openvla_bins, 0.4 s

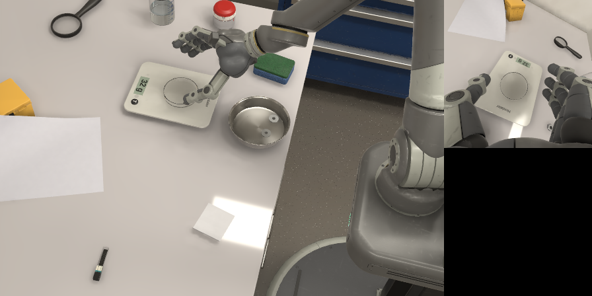R -77 -182 1589, -81 28 51, -7 -92 38, 114, tips 0 -70 176, 30 67 178, 0 67 178, -30 69 179. Camera 1307, 4 -58 -82

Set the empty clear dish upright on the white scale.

159 111 99 128 128 128 192 128 128 128 128 128 128 128 128 128 128 128 128
